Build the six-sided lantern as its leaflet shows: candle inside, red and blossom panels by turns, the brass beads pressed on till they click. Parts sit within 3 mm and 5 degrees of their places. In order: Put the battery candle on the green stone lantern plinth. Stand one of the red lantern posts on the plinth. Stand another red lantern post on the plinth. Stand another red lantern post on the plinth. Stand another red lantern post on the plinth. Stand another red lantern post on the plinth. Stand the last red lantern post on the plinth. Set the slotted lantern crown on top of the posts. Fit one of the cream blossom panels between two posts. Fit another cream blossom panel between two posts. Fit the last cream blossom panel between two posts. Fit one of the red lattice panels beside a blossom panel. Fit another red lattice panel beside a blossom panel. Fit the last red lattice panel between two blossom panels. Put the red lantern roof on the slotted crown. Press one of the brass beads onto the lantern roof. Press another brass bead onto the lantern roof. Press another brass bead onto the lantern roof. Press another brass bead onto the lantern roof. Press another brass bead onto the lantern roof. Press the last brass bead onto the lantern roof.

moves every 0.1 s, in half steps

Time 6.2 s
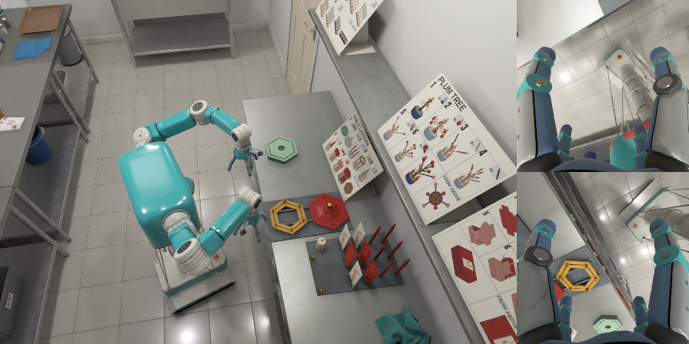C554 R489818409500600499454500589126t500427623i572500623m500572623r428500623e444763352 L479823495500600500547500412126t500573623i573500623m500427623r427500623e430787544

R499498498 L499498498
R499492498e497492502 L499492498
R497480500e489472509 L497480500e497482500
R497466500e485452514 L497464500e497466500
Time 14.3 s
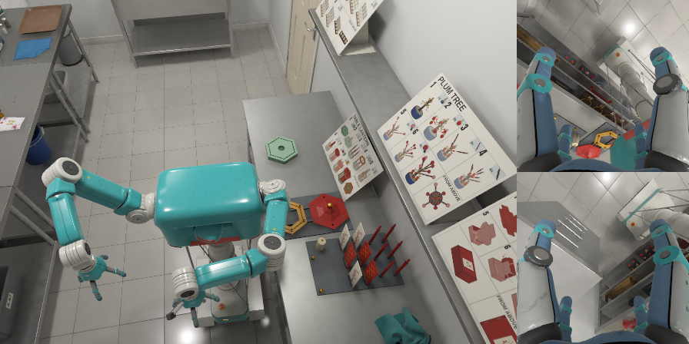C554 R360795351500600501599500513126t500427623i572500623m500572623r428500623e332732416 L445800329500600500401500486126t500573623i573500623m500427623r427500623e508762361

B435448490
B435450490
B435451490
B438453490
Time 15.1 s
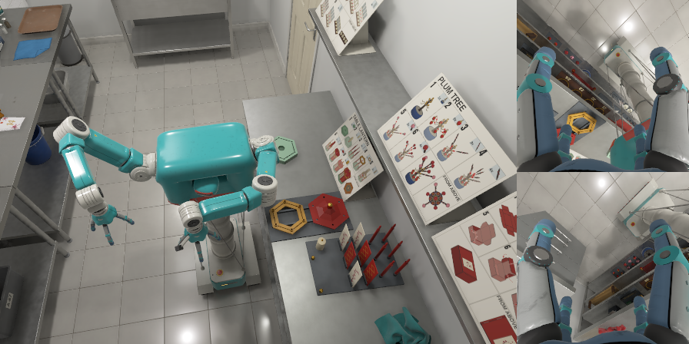C554 R357795400500600501598500519126t500427623i572500623m500572623r428500623e324732463 L442799384500600500402500480126t500573623i573500623m500427623r427500623e503762419

B465458485
B473459483
L502498499 B481460482
B490460481
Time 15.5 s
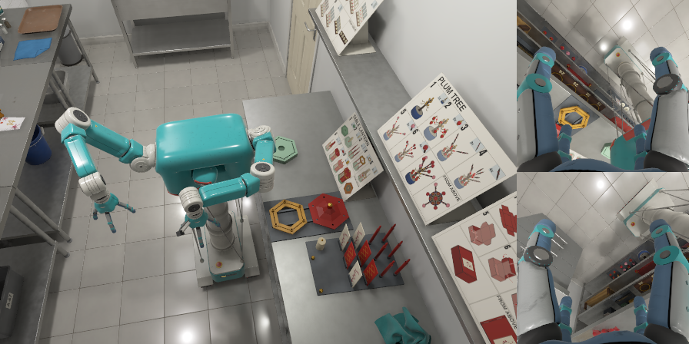C554 R355795411500600500598500520126t500427623i572500623m500572623r428500623e321732473 L441799396500600500402500478126t500573623i573500623m500427623r427500623e501762432

hold
hold
hold
hold
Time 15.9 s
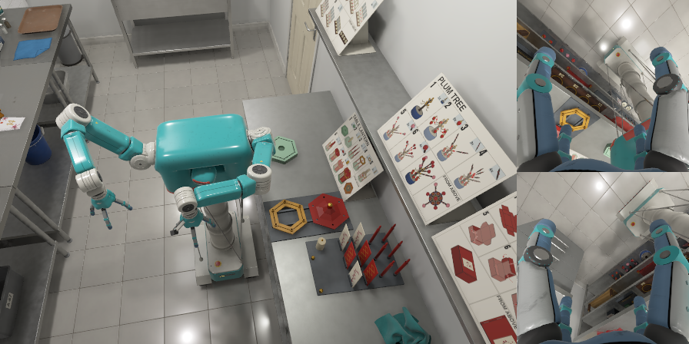C554 R351795414500600501599500516126t500427623i572500623m500572623r428500623e321732479 L437800396500600500401500483126t500573623i573500623m500427623r427500623e498762429

hold
hold
hold
hold
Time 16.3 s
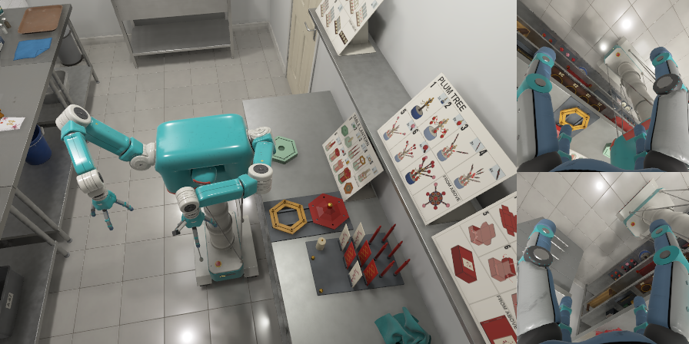C554 R352795414500600501598500517126t500427623i572500623m500572623r428500623e321732478 L438799396500600500402500482126t500573623i573500623m500427623r427500623e499762430

hold
L529508505500496500500t500498500i498500500m500502500r502500500 B500500500
L560518509500492500500t500490500i490500500m500510500r510500500
L584524514500490500500t500488500i488500500m500512500r512500500
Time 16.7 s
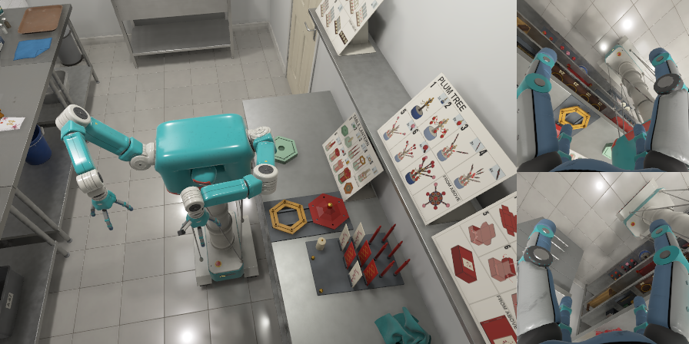C554 R352795414500600501598500517126t500427623i572500623m500572623r428500623e321732477 L442801397500600500402500480126t500572623i572500623m500428623r428500623e507763430

L599526515500486500500t500489500i489500500m500511500r511500500
L602528518500486500500t500492500i489500500m500511500r511500500
L602530518500486500500t500494500i489500500m500511500r511500500
L601530516500486500500t500495500i489500500m500511500r511500500
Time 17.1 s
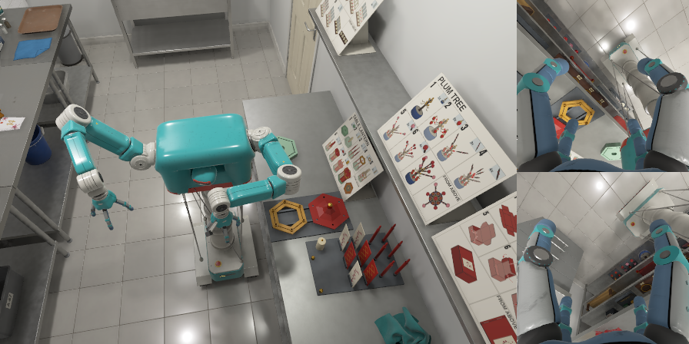C554 R352795414500600501598500517126t500427623i572500623m500572623r428500623e321732477 L464808400500600500405500470102t500558624i557500624m500443624r443500624e530768433

L601530516500486500500t500495500i489500500m500511500r511500500
L603530517500486500500t500494500i489500500m500511500r511500500
L603528517500486500500t500493500i489500500m500511500r511500500
L602528518502488499500t500492500i490500500m500510500r510500500
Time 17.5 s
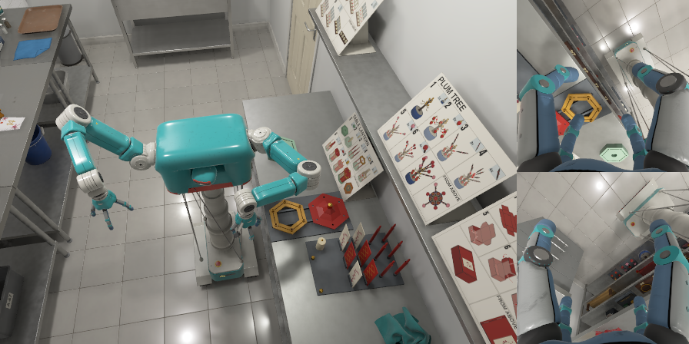C554 R352795414500600501598500517126t500427623i572500623m500572623r428500623e321732477 L489816404500600499409499459080t500550624i543500624m500457624r457500624e550772442

L602530518502488499500t500491500i495500500m500505500r505500500
L601530516500486500500t500491500i496500500m500504500r504500500
L601530516500486500500t500497500
L601530516500486500500t500489498i480500495m500520495r520500495
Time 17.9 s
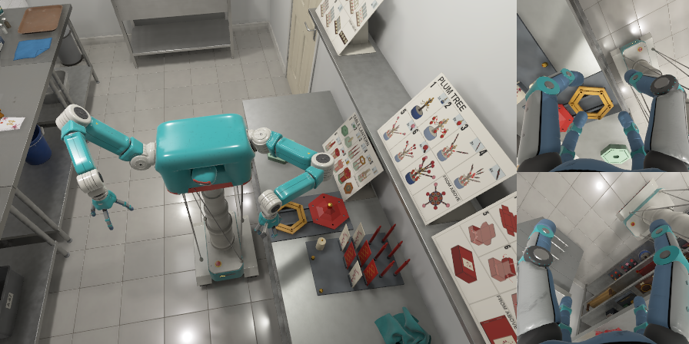C554 R353795414500600501598500517126t500427623i572500623m500572623r428500623e321732477 L512823408500600500414500450065t500541624i537500624m500463624r463500624e565777456

L601530516500486500500t500496500i499500500m500501500r501500500e548506569
L603530517500486500500t500487497i485500495m500515495r515500495e541500570
L603530517500486500500t500501500i509500501m500491501r491500501
L601530516499486498500i507500501
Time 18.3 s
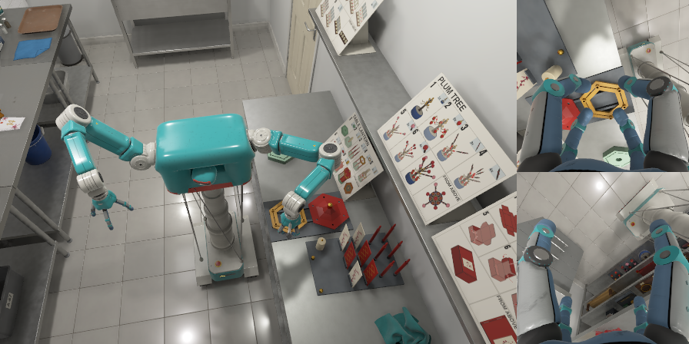C554 R352795414500600501598500517126t500427623i572500623m500572623r428500623e321732477 L532830411499600500419499442046t500532622i527500621m500473621r473500621e575778472

L601530516499488498500m500490502r490500502
L602530515500488500500
L601530516500486500500
L598530516500486500500
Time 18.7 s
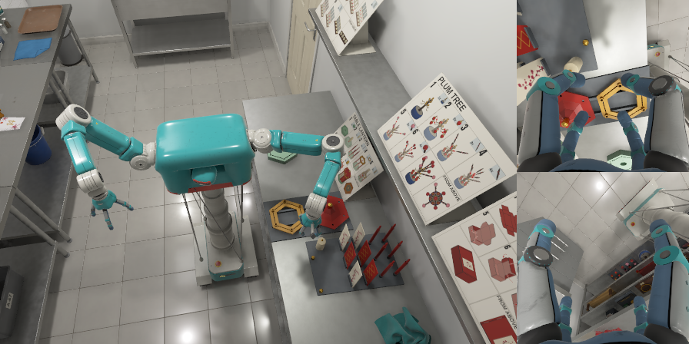C554 R352795414500600501598500517126t500427623i572500623m500572623r428500623e321732477 L557838415500600500426500433059t500537623i536500623m500464623r464500623e579779484

L589528515500488500500i501500500
L573522512502490499500
L552514508500492497500
L526506505499496498500
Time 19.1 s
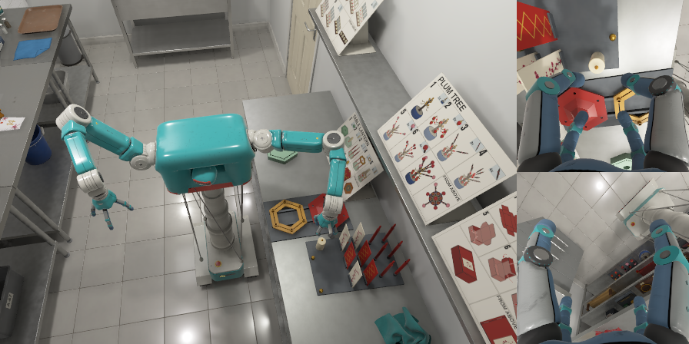C554 R353795414500600501598500517126t500427623i572500623m500572623r428500623e321732477 L574843418500600500432500427059t500537623i537500623m500464623r464500623e580780489

L507500502
hold
hold
hold
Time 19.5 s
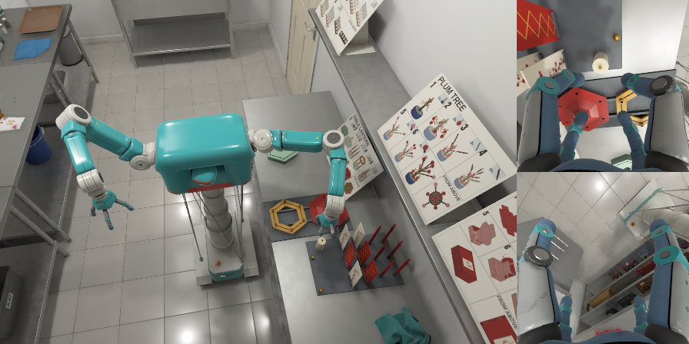C554 R352795414500600501598500517126t500427623i572500623m500572623r428500623e321732477 L575843418500600500432500427059t500537623i537500623m500464623r464500623e580780489

hold
L498494501
hold
L498496501
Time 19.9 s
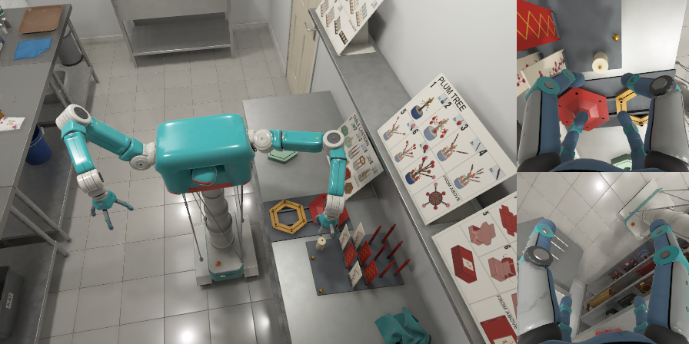C554 R352795414500600501598500517126t500427623i572500623m500572623r428500623e321732477 L574843418500600500432500427059t500537623i537500623m500464623r464500623e580780489

hold
hold
L502522503
L505548506
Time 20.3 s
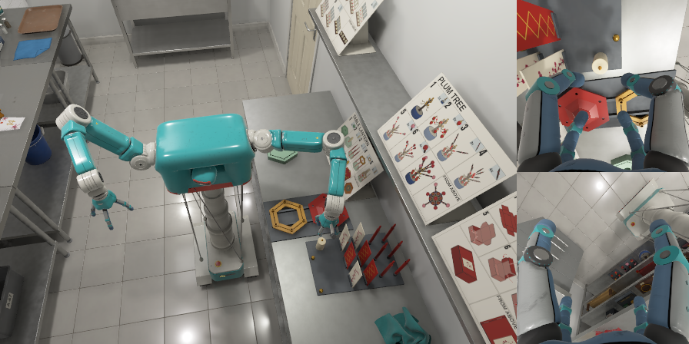C554 R352795414500600501598500517126t500427623i572500623m500572623r428500623e321732477 L574843418500600500432500427059t500537623i537500623m500464623r464500623e581781489

L507566510
L507576510
L505574506498500501500e501524492
L504568505e500520490
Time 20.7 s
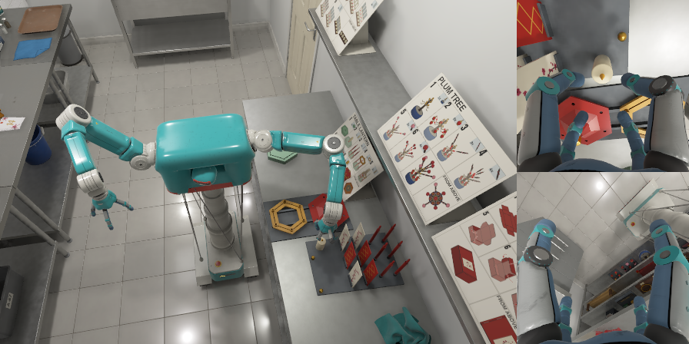C554 R352795414500600501598500517126t500427623i572500623m500572623r428500623e321732477 L576861420500600500432500427059t500537623i537500623m500464623r464500623e581786488

L501554502
L500540503500500500500
L498518501
hold
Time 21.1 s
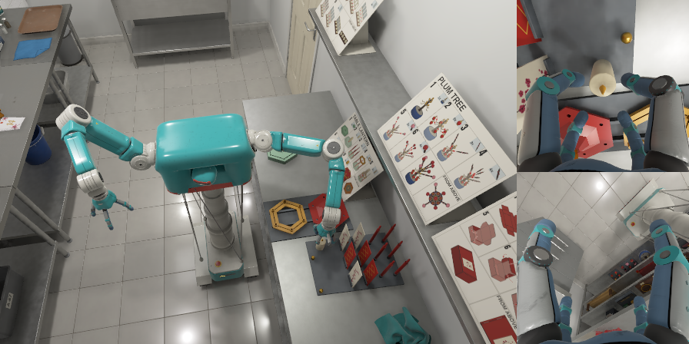C554 R353795414500600501598500517126t500427623i572500623m500572623r428500623e321732477 L576870420500600500432500427059t500537623i537500623m500464623r464500623e581789487

hold
hold
L501498502
L501508502
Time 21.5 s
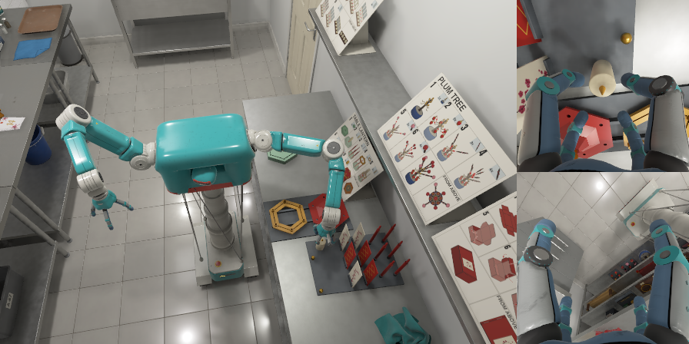C554 R352795414500600501598500517126t500427623i572500623m500572623r428500623e321732477 L576870420500600500432499427059t500537623i537500623m500464623r464500623e581789487

L501526502
L501536502
L500536500
L500532500
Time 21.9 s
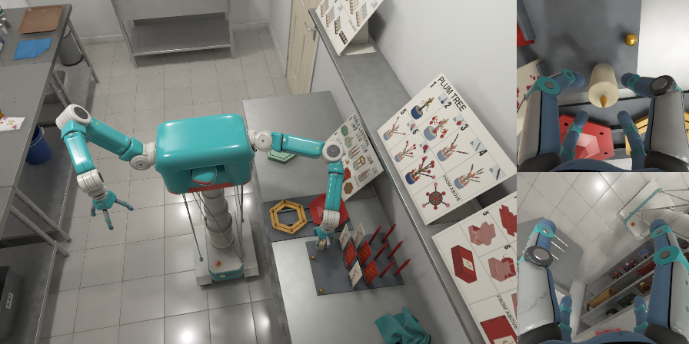C554 R352795414500600501598500517126t500427623i572500623m500572623r428500623e321732477 L576878420500600500432500427059t500537623i537500623m500464623r464500623e581793485

L498528501
L500522503
hold
hold
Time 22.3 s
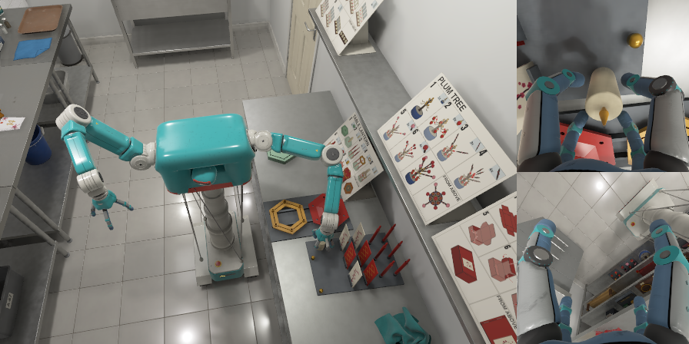C554 R352795414500600501598500517126t500427623i572500623m500572623r428500623e321732477 L576883420500600500432500427059t500537623i537500623m500464623r464500623e580796484

hold
hold
Lt500497500i496500500m500504500r504500500
Lt500489500i488500500m500511500r511500500
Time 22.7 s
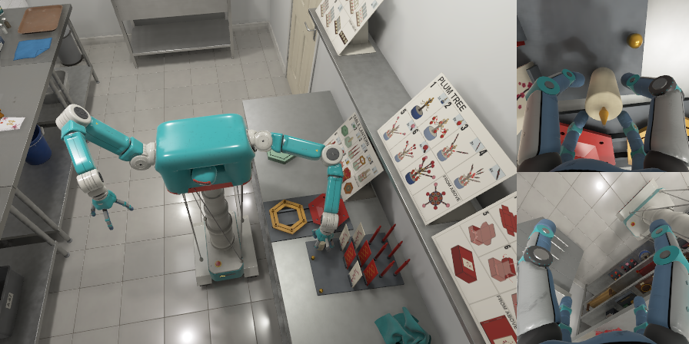C554 R352795414500600501598500517126t500427623i572500623m500572623r428500623e321732477 L576882420500600500432500427059t500536623i536500623m500464623r464500623e580795484

Lm500511500r511500500
Lt500489500i488500500m500511500r511500500
Lt500499500i496500499m500503499r503500499
Lt500493498i489500496m500511496r511500496
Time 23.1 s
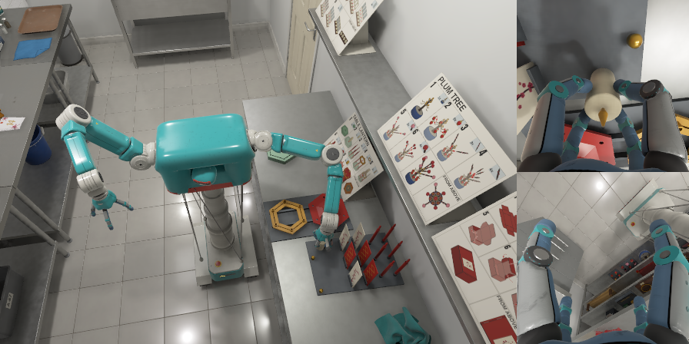C554 R352795414500600501598500517126t500427623i572500623m500572623r428500623e321732477 L576882420500600500432500427038t500526623i525500623m500475623r475500623e580795484

Lt500488495i482500492m500517492r517500492
Lt500486494i479500490m500520491r520500491
hold
hold
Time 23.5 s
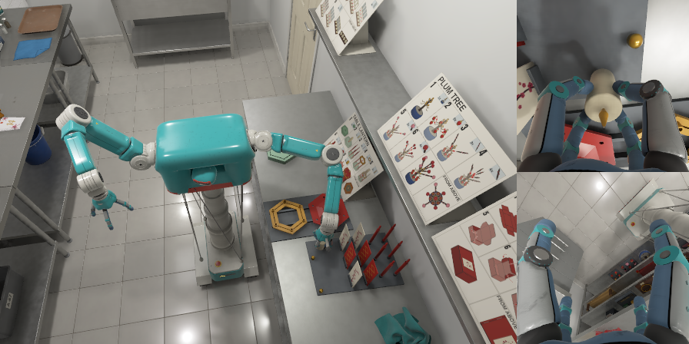C554 R352795414500600501598500517126t500427623i572500623m500572623r428500623e321732477 L576882420500600500432500427034t500524622i524500622m500477622r476500622e580795484

L500494500
L499472498500502500500
L497450492500506500500
L493454480500516500500
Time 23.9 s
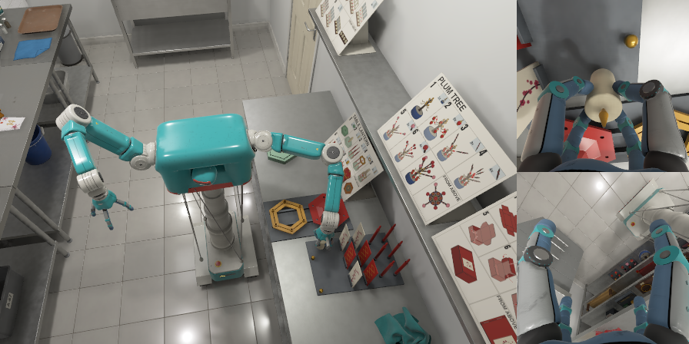C554 R353795414500600501598500517126t500427623i572500623m500572623r428500623e321732477 L576877419500600500430500428034t500524622i524500622m500477622r476500622e581793485

L489470466500528500500t500487494i479500490m500519491r520500491
L487478460500532500500t500486493i478500489m500521490r521500490
L486480458500532500500
L487480460500534500500
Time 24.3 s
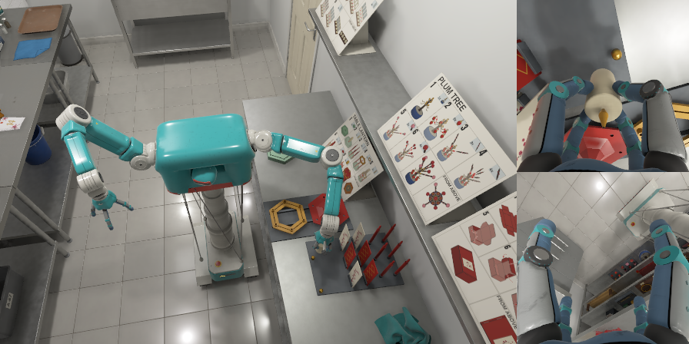C554 R353795414500600501598500517126t500427623i572500623m500572623r428500623e321732477 L573872411499600500416500446034t500524622i524500622m500477622r476500622e579794478

L487478460499534498500t500486494
L487478460499532498500
L487478460500532500500
L487478460500534500500
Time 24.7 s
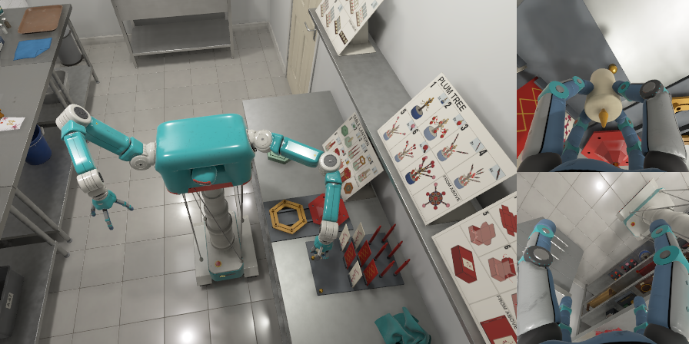C554 R352795414500600501598500517126t500427623i572500623m500572623r428500623e321732478 L571868401500600500405500469034t500524622i524500622m500477622r476500622e575795471

L487478460500532500500
L488478461500530500500
L489480466500528500500
L491484474499522498500
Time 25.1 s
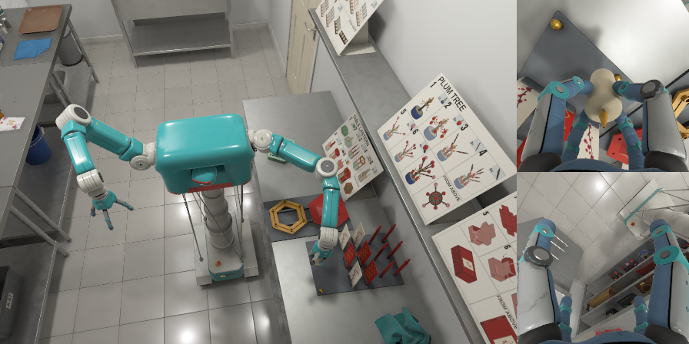C554 R352795414500600501598500517126t500427623i572500623m500572623r428500623e321732478 L568864393499600500400499493034t500524622i524500622m500477622r476500622e571795463

L494488482499516498500
L496492491
L499496498500502500500
hold
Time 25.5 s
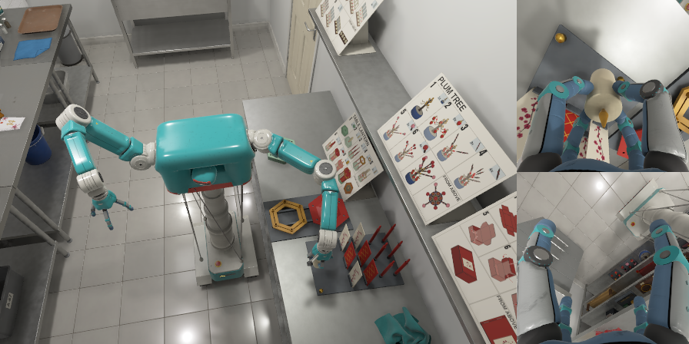C554 R352795414500600501598500517126t500427623i572500623m500572623r428500623e321732477 L567863390500600500400500500034t500524622i524500622m500477622r476500622e570795461

hold
hold
hold
hold
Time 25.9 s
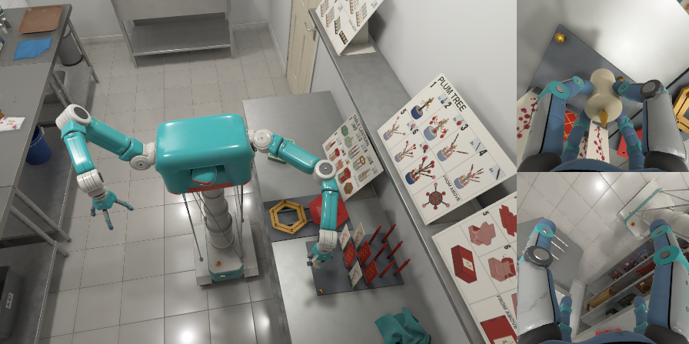C554 R352795414500600501598500517126t500427623i572500623m500572623r428500623e321732477 L567863390500600500400500500034t500524622i524500622m500477622r476500622e570795461

L501496502
hold
hold
hold
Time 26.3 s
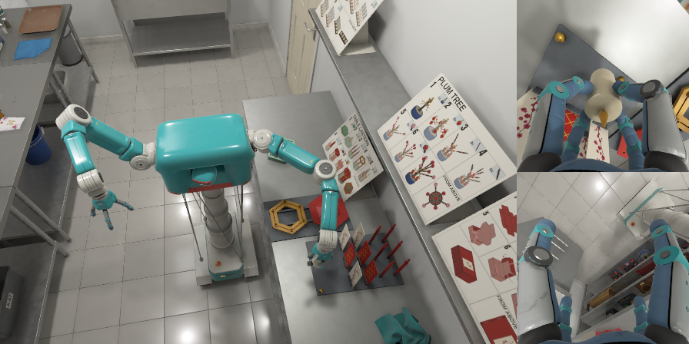C554 R352795414500600501598500517126t500427623i572500623m500572623r428500623e321732477 L567863390500600500400500500034t500524622i524500622m500477622r476500622e570795461

B499500500
B495500500
B489500500
L499496506 B482500500
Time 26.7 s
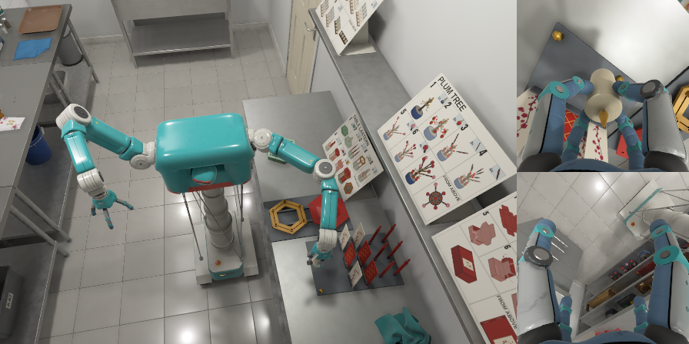C554 R352795415500600501598500517126t500427623i572500623m500572623r428500623e320732480 L567863391500600500400500500034t500524622i524500622m500477622r476500622e569795463

B477500500
B472500500
B466500500
B460500500
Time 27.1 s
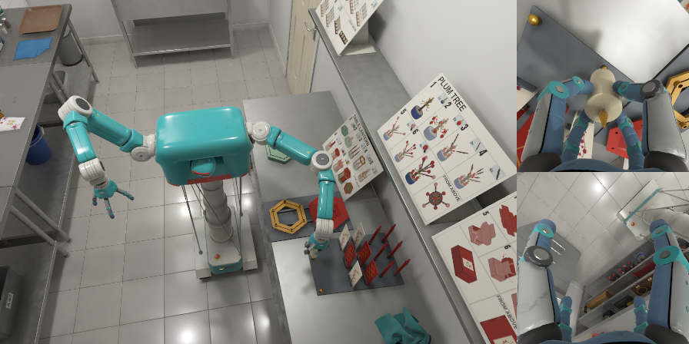C554 R350795428500600501598500517126t500427623i572500623m500572623r428500623e318732492 L565863404500600500400500500034t500524622i524500622m500477622r476500622e567796476

B455500500
B451500500
B446500500
B443500500
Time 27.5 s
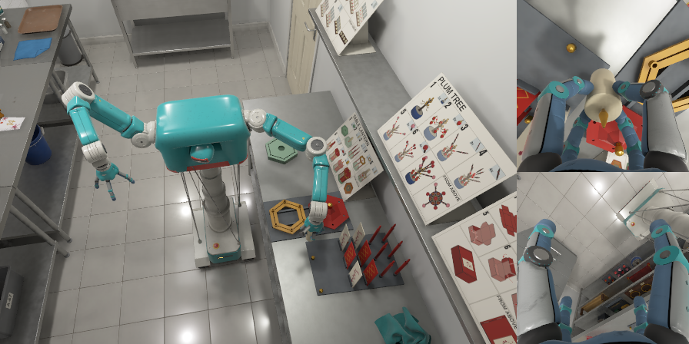C554 R347795447500600501598500517126t500427623i572500623m500572623r428500623e314732514 L562863423500600500400500500034t500524622i524500622m500477622r476500622e564796497

B439500500
B436500501
B434500501
B431500501
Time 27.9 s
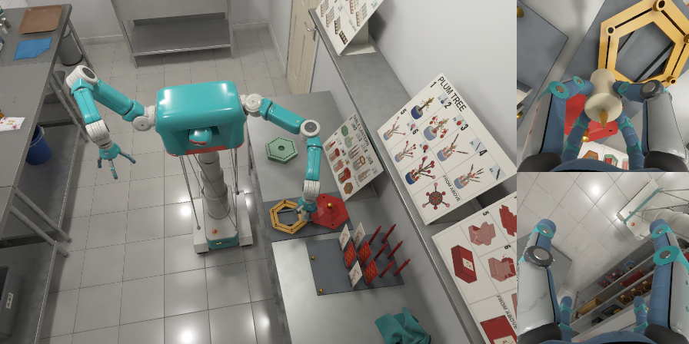C554 R341795477500600501598500517126t500427623i572500623m500572623r428500623e309732541 L556863454500600500400500500034t500524622i524500622m500477622r476500622e559796525

B430500501
B428500501
B427500501
B428500501
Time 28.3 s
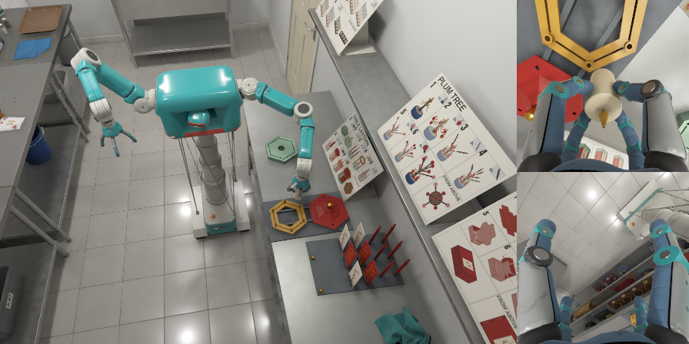C554 R336795509500600501598500517126t500427623i572500623m500572623r428500623e304732572 L551863485500600500400500500034t500524622i524500622m500477622r476500622e553796556

B428500501
B429500501
B430500501
B433500500
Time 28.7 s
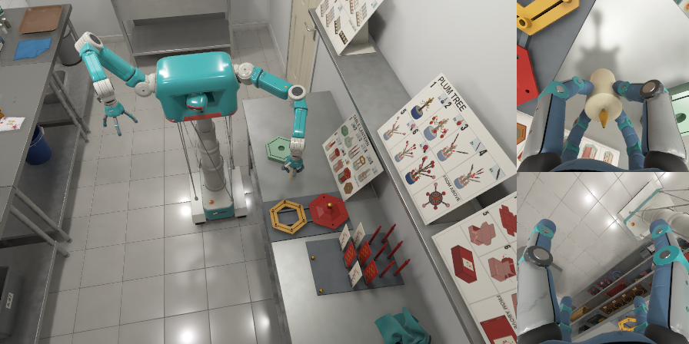C554 R330795540500600501598500517126t500427623i572500623m500572623r428500623e298732603 L545863517500600500400500500034t500524622i524500622m500477622r476500622e548796587

B435500500
B437500500
B441500500
B444500500
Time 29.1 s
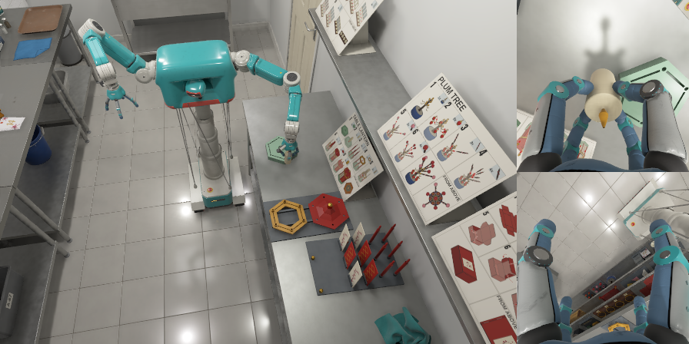C554 R325795567500600501598500517126t500427623i572500623m500572623r428500623e293732631 L540863544500600500400500500034t500524622i524500622m500477622r476500622e543796615

B449500501
B453500501
B458500501
B463500500
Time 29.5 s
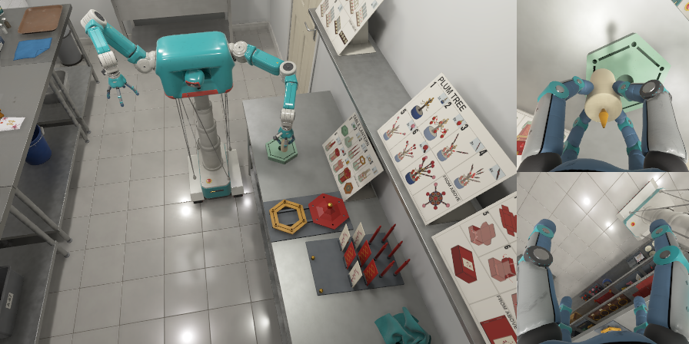C554 R322795588500600501598500517126t500427623i572500623m500572623r428500623e290732652 L537863565500600500400500500034t500524622i524500622m500477622r476500622e539796635

B468500500
B474500500
B480500500
B485500500
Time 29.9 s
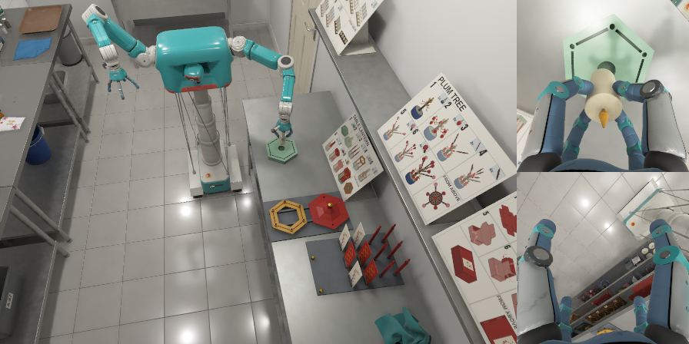C554 R320795599500600500598500517126t500427623i572500623m500572623r428500623e288732663 L535863576500600500400500500034t500524622i524500622m500477622r476500622e537796647

B491500500
hold
hold
L500528497
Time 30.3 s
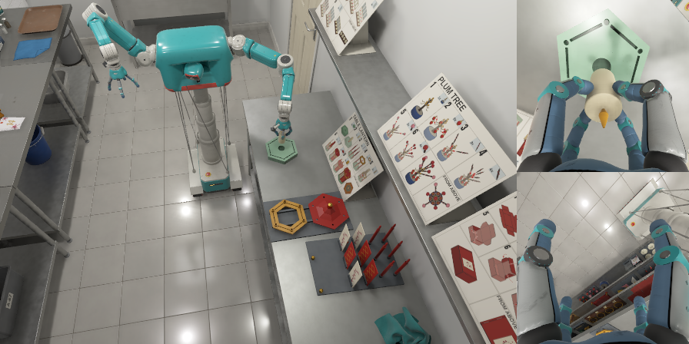C554 R319795602500600501598500517126t500427623i572500623m500572623r428500623e287732666 L534863579500600500400500500034t500524622i524500622m500477622r476500622e537796650

L502552499
L501556502
L500546500
L500524500
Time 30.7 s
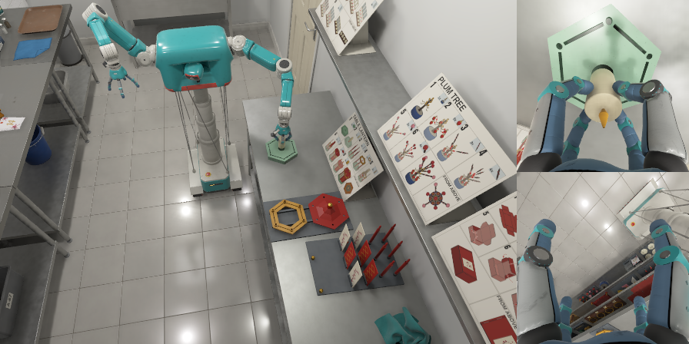C554 R319795602500600501598500517126t500427623i572500623m500572623r428500623e287732666 L534873579500600500400500500034t500524622i524500622m500477622r476500622e535802648

L500506500
hold
L500496503
hold
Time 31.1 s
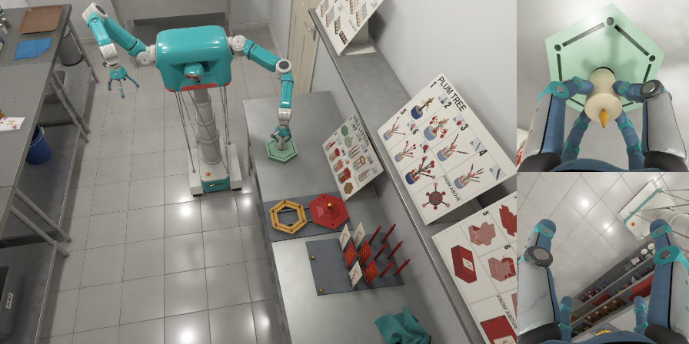C554 R319795602500600501598500517126t500427623i572500623m500572623r428500623e287732666 L534876578500600500400500500034t500524622i524500622m500477622r476500622e535802648

L500500503
L498504504
L500504503
L500504503
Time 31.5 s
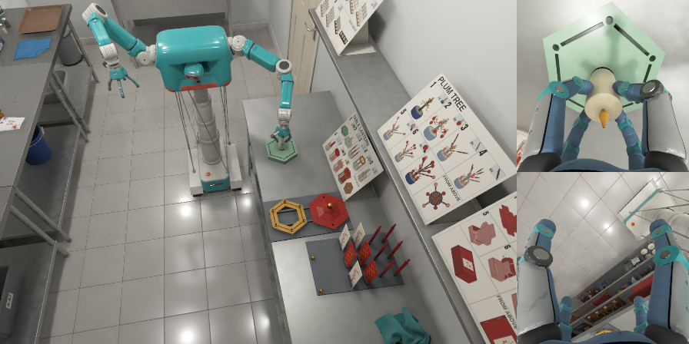C554 R319795602500600501598500517126t500427623i572500623m500572623r428500623e287732666 L534877579500600500400500500034t500524622i524500622m500477622r476500622e535803648

L498506501
L498508501
L501508502
L501508502
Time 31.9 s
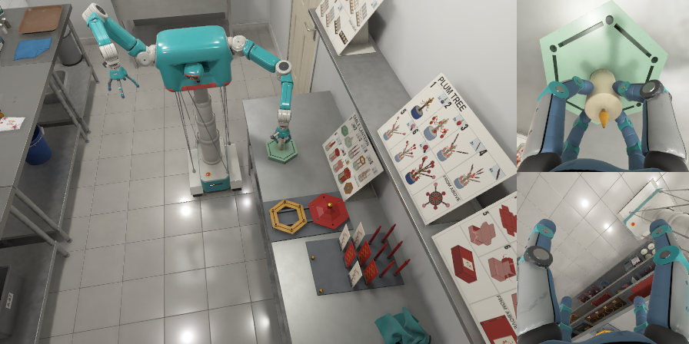C554 R319795602500600501598500517126t500427623i572500623m500572623r428500623e287732666 L534879579500600500400500500034t500524622i524500622m500477622r476500622e534804647

L498508501
L498508501
L500508500
L500506500
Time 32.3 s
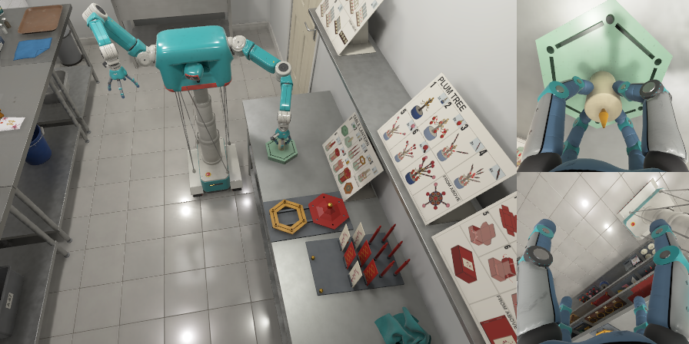C554 R319795602500600501598500517126t500427623i572500623m500572623r428500623e287732666 L534882579500600500400500500034t500524622i524500622m500477622r476500622e534805647

L500502503
hold
hold
L500498500
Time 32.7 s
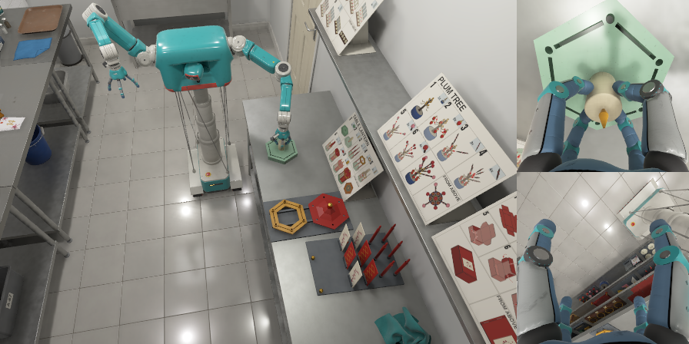C554 R319795602500600501598500517126t500427623i572500623m500572623r428500623e287732666 L534882579500600500400500500034t500524622i524500622m500477622r476500622e534806647

hold
hold
Lt500489496i483500493m500516494r517500493
L498498501500498500500t500496499i494500498m500506498r506500498
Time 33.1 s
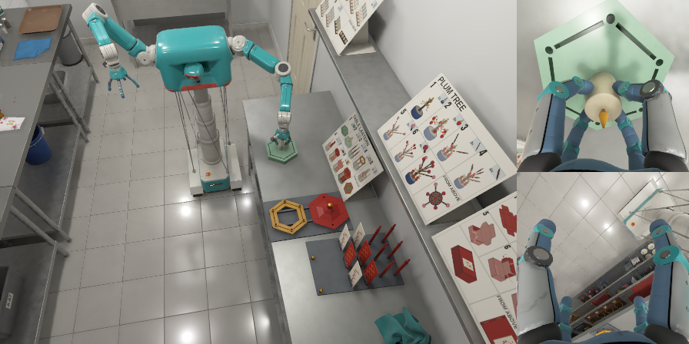C554 R319795602500600501598500517126t500427623i572500623m500572623r428500623e287732666 L534882579500600500400500500034t500524622i524500622m500477622r476500622e534806647

L498496501t500501500i501500500m500499500r499500500
L498490501t500502500i502500500m500498500r498500500
L501464502t500503500i503500500m500497500r497500500
L502436503t500504500i504500500m500496500r496500500
